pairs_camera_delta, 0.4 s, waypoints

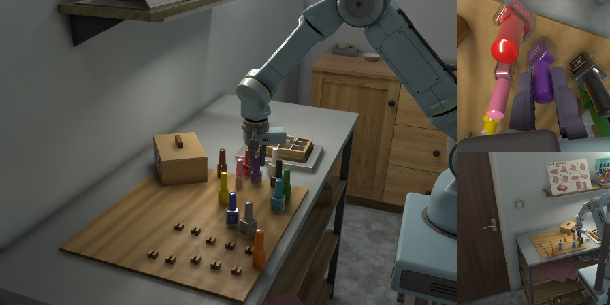R 65 23 1324, -2 91 41, 99 -4 13, 16. Base. Camera 634, 2 -91 -41

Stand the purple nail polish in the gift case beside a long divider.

position x=+3 y=-84 z=-27 rotation rx=+0.1 ry=-2.3 rz=-1.0 grip=-16 | base forward=+0 left=+0 turn_left=+0.0
